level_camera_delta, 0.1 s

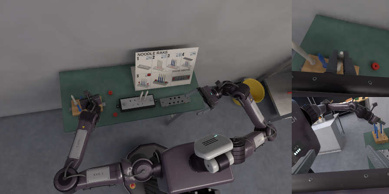R 409 976 327, -89 18 -42, -37 25 89, 110. L -162 1185 424, -28 67 69, 93 0 37, 11. Base. Camera 1334, 15 93 34, 99 -16 0

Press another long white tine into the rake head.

R500500500500500500500 L500478500500500500489
